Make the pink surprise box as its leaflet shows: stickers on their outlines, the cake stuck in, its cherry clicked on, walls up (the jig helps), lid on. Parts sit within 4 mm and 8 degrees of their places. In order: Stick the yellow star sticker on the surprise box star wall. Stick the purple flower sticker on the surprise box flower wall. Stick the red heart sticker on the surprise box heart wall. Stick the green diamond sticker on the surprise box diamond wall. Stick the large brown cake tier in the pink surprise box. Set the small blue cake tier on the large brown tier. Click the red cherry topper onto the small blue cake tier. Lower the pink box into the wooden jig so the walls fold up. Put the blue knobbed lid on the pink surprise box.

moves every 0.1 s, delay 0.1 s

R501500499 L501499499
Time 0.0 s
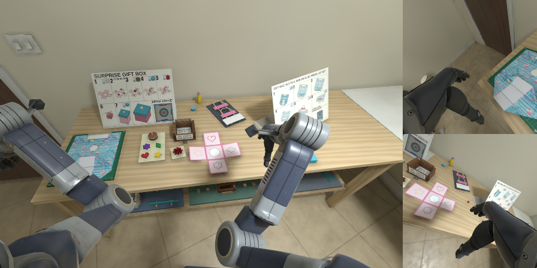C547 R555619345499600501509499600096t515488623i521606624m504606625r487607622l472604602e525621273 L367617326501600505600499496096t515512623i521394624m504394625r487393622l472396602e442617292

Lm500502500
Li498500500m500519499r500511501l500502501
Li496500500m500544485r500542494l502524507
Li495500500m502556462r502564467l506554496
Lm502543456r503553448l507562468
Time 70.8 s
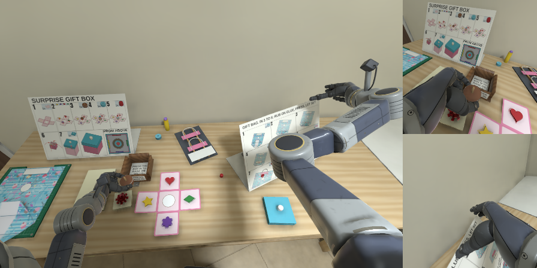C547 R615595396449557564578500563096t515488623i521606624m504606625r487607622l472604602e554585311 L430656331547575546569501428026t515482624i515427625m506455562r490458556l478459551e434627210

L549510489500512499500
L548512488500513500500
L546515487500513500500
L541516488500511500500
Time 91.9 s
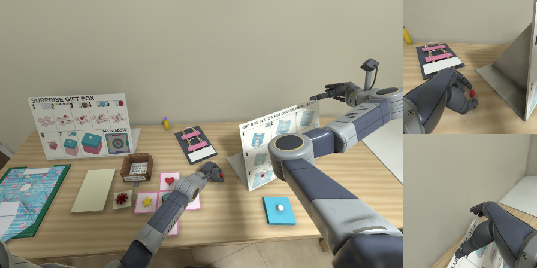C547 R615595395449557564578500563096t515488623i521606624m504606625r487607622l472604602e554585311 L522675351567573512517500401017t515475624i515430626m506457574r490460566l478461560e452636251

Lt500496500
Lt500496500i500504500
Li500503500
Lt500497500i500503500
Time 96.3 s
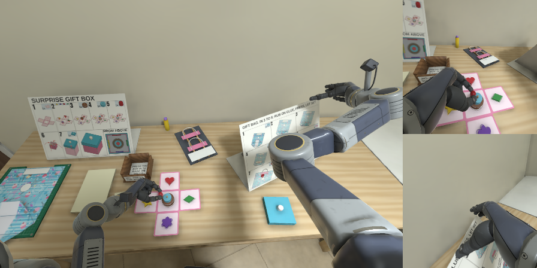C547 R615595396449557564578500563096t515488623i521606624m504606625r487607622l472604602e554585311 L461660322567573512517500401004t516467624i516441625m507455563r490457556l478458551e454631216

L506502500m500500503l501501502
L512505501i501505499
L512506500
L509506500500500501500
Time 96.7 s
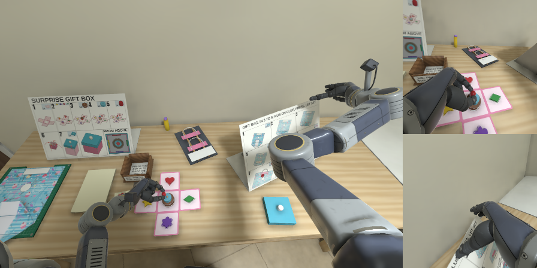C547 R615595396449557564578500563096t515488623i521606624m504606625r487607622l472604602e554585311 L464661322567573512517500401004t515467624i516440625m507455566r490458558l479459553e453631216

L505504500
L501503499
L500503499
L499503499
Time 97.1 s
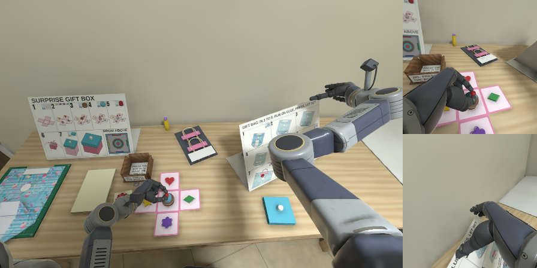C547 R615595396449557564578500563096t515488623i521606624m504606625r487607622l472604602e554585311 L466663322566574511517500401004t515467624i516441625m507455566r490458558l479459553e453631215

L499503499
L499503499
hold
hold
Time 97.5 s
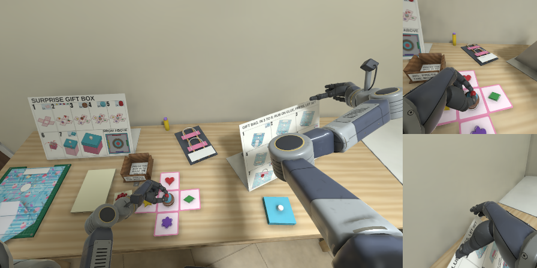C547 R615595396449557564578500563096t515488623i521606624m504606625r487607622l472604602e554585311 L466664322566574511517500401004t515467624i516441625m507455566r490458558l479459553e453631215

hold
L500501499
L500503499
hold
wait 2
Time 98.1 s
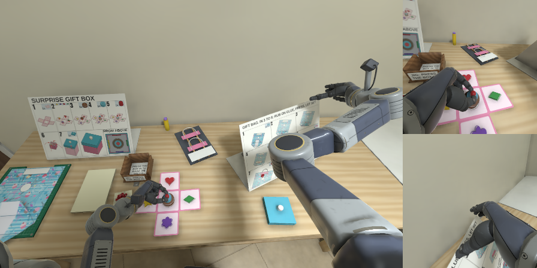C547 R615595396449557564578500563096t515488623i521606624m504606625r487607622l472604602e554585311 L466665322567574511517500401004t516467624i516441625m507455566r490458558l479459553e453631215

Lt500498499i500502499
Lt499500500i500501500
Lt500502500i500498500
Lt500503500i500497500
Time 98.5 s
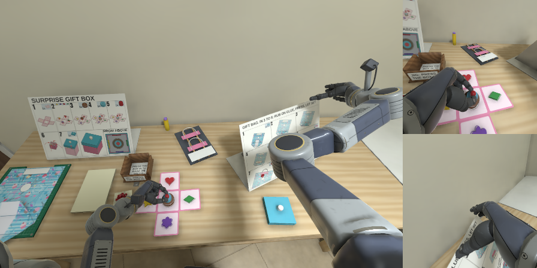C547 R615595396449557564578500563096t515488623i521606624m504606625r487607622l472604602e554585311 L466665322566574511517500401005t515468624i516440626m507455566r490458558l479459553e453631215

Lt500504500i500496500
hold
Li499496500m500500502r500500502l500501502
Lm500499503
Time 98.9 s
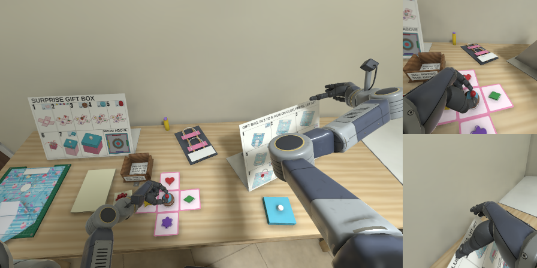C547 R615595396449557564578500563096t515488623i521606624m504606625r487607622l472604602e554585311 L466665322566574511517500401011t515472624i516436626m507455566r490458558l479459553e453631215

Lm500501506r500503504l501502503
Lr500502504l501502503
Lt500501500m499501504
Lr500500502l500500502
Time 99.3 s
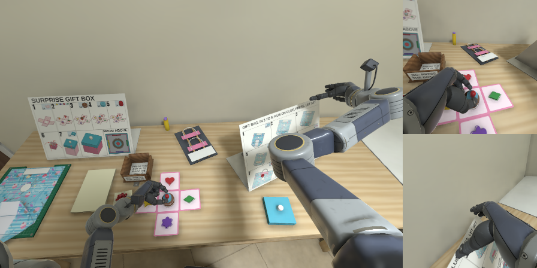C547 R615595396449557564578500563096t515488623i521606624m504606625r487607622l472604602e554585311 L466665322566574511517500401012t515472624i515434625m507456572r490460563l479462557e453631215

Lm500500502r500500502
Lr500500502
Lm500500501l500500501
L500495499
L500488499l500499501
L501486499499501503500t500496500i500505500
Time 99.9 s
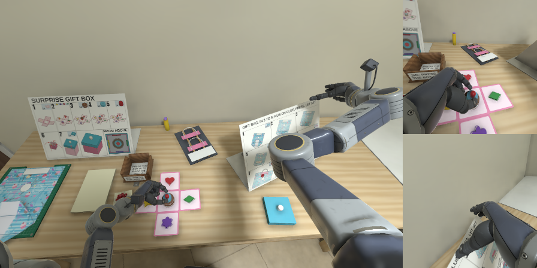C547 R615595396449557564578500563096t515488623i521606624m504606625r487607622l472604602e554585311 L466665322566574512517500401013t515473624i515433625m506456574r490460565l478462559e453631215

L501491500499501510500
L502495500499502515500i500505500
L503497500498502517500t500497500i501506500
L503497500498502517500t500497500i501505500
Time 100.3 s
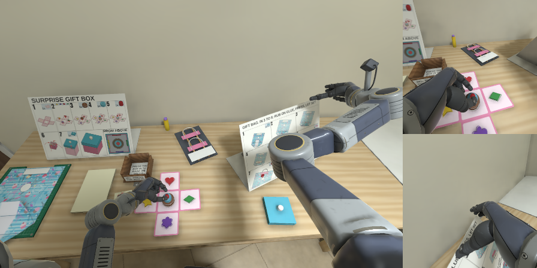C547 R615595396449557564578500563096t515488623i521606624m504606625r487607622l472604602e554585311 L466661322557582509515500401007t515469624i515438626m506456574r490460566l478461559e452631216

L503497500498502517500t500497500i501506500
L503497499498502517500t500497500i501506500
L503498499499502517500t500497500i501505500
L503499500499502517500t499497500i500505499
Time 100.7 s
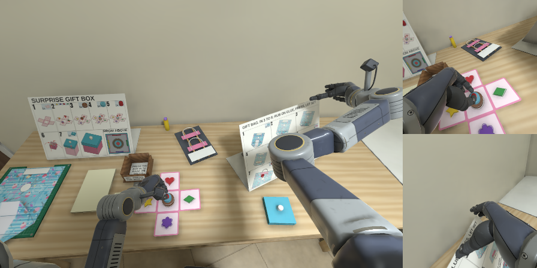C547 R615595396449557564578500563096t515488623i521606624m504606625r487607622l472604602e554585311 L467660322534594504513500401001t515466624i516444626m506456574r490460566l478461559e450632218

L503499500498502518500t500496500
L503499500498502518500i500502500
L504499500498502517500t500496500
L503499499499502513500t500496500
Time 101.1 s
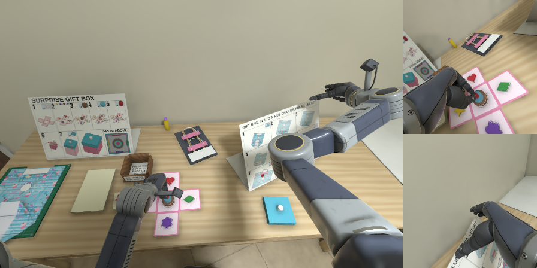C547 R615595396449557564578500563096t515488623i521606624m504606625r487607622l472604602e554585311 L467660323508600501510500400000t515462624i517449625m506456574r490460566l478461559e447634223

L500499499499501507500t500496500
L499502499t500498499i500504499
L500507499t501489496i502513495m500500499r500499499l501500499
L500510498t501496498i501506498m500500497r500500497l501500497
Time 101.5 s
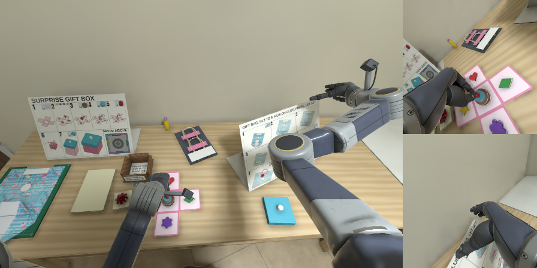C547 R615595395449557564578500563096t515488623i521606624m504606625r487607622l472604602e554585311 L467660323496600499508500400000t515460625i517448626m506456574r490460566l478461559e447634227

L499509499t501495499
L499509499t501490497i501507497m500500497r500500497
L499512498m500500498r500499498
L499512497t501489497r500499499
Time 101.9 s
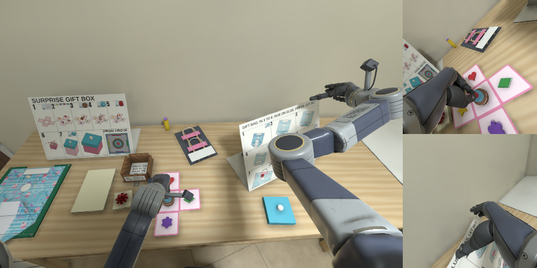C547 R615595396449557564578500563096t515488623i521606624m504606625r487607622l472604602e554585311 L467663323496600500508501400000t515462625i517452624m506456571r490460563l479461557e447634226

L499512497
hold
hold
L499503496
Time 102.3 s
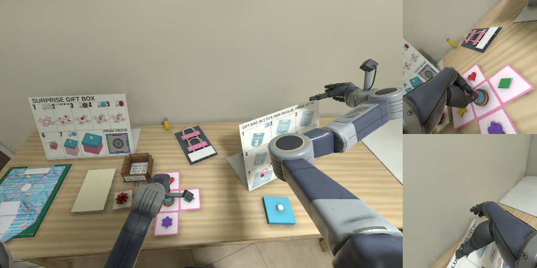C547 R615595396449557564578500563096t515488623i521606624m504606625r487607622l472604602e554585312 L467663324496600501508501400000t514463625i517453624m506456570r490459562l479461556e447634226

L499497496t501491498i501504499
L499496498t501497499i500499500m500500501r500500501l500500501
Lt500503499i499493501m500500503r500500502l500500502
Lt501511499i498485501m500500504
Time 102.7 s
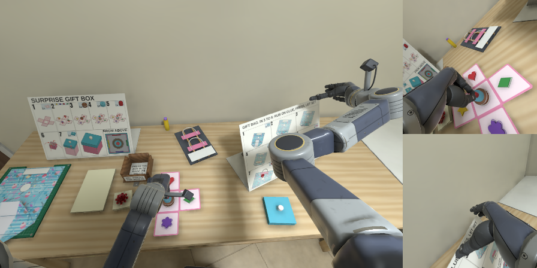C547 R615595396449557564578500563096t515488623i521606624m504606625r487607622l472604602e554585311 L467662322496600499508499400000t514462625i517452625m506456570r490459562l479461556e447634226

Lt501514500i498481501r500500502l500500502
Lt500509500r500500502
Lt500503500m500500501
hold
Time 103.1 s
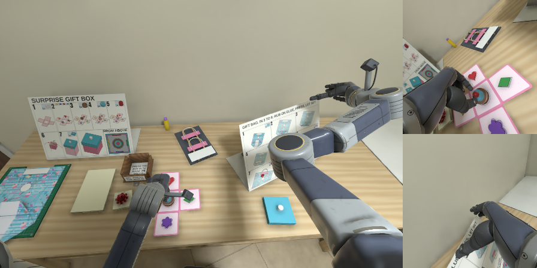C547 R615595396449557564578500563096t515488623i521606624m504606625r487607622l472604602e554585311 L467662323496600499508499400013t515474625i516436626m506456574r490460565l479461559e447634226

Lr500500501
hold
hold
L499503499
L499506499
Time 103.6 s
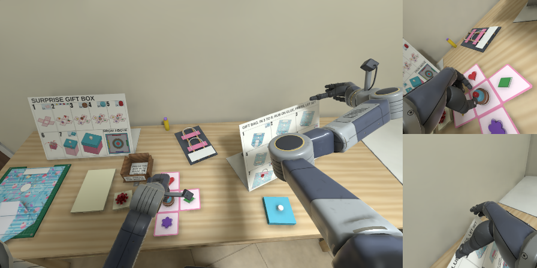C547 R615595395449557564578500563096t515488623i521606624m504606625r487607622l472604602e554585311 L467662323496600499508500400014t515474624i515433626m506456574r490460566l479461559e447634226

L499508499
L499507499
L499504499
hold
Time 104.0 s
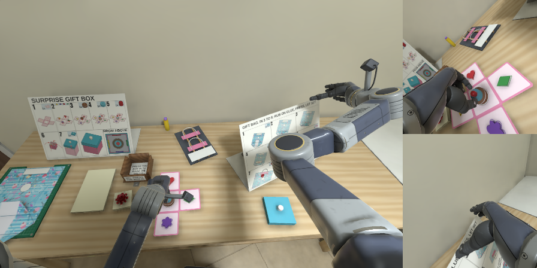C547 R615595395449557564578500563096t515488623i521606624m504606625r487607622l472604602e554585311 L467665323496600499508499400014t515474624i515433626m506456574r490460566l479461559e447634225

L500500499
Lt500496500i500505500
Lt500495500i500506500
Lt500495500i500506500
Lt500496500i501507500
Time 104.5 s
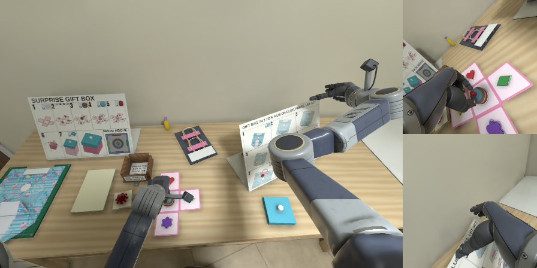C547 R615595396449557564578500563096t515488623i521606624m504606625r487607622l472604602e554585311 L467665323496600499508499400008t515470624i515437626m506456574r490460566l479461559e447634225

Lt500496500i501506500
Lt500496500
Lt500496499i500505498
Lt501492497i501509496m500500497r500500498l500500498
Lt501488496i502513495r500500497
